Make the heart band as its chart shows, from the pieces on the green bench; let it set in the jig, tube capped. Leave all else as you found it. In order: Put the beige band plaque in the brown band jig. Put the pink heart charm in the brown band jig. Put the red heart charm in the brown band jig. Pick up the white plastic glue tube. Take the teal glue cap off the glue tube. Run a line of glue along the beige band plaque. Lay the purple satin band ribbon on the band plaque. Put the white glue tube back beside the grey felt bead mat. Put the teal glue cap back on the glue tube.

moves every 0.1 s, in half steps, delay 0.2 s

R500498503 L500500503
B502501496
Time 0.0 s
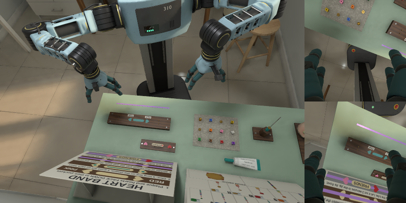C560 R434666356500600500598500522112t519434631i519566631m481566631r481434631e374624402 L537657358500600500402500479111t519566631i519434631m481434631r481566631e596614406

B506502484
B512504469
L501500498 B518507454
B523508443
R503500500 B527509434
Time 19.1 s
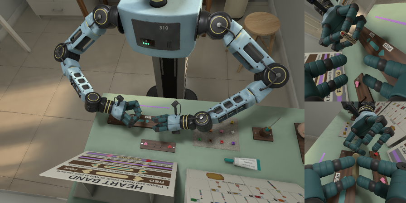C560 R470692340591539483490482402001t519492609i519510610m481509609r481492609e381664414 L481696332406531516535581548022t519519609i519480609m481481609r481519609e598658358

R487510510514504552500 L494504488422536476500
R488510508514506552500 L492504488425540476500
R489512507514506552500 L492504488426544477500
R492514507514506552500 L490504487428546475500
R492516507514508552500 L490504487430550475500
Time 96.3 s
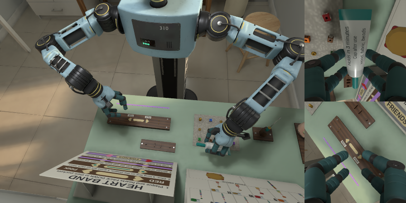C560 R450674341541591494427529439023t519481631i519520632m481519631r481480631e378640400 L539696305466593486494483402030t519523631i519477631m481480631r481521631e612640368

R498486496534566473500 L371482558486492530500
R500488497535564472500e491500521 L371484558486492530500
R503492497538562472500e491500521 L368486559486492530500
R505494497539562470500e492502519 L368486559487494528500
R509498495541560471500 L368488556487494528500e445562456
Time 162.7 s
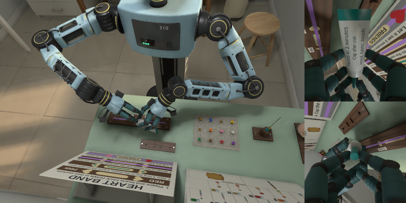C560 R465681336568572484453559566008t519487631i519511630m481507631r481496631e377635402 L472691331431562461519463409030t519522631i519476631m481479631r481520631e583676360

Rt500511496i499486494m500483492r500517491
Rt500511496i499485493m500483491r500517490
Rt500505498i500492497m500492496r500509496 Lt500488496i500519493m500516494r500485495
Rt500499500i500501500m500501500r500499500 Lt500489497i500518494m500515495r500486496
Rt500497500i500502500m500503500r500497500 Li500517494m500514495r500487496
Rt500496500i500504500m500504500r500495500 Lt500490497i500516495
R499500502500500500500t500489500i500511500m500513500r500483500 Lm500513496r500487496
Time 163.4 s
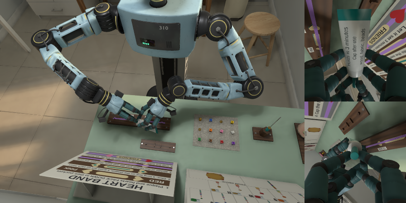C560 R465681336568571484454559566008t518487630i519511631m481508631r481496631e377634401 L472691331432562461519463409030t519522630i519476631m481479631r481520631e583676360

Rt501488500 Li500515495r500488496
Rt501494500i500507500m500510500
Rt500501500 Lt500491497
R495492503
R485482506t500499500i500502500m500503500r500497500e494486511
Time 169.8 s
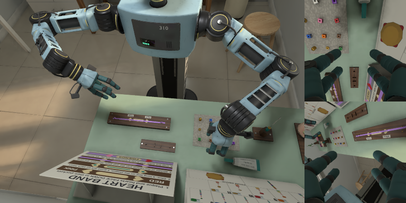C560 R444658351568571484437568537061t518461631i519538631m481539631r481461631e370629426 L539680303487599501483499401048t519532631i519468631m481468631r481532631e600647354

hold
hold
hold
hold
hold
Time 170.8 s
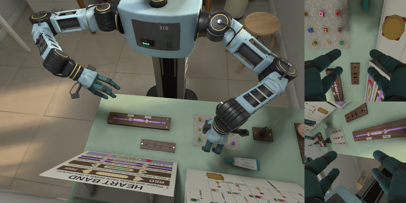C560 R444657351568571484437568537061t518461631i519538631m481539631r481461631e370629426 L537679305487599501483499402048t519532631i519468631m481468631r481532631e598648353

hold
hold
hold
hold
hold
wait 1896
done
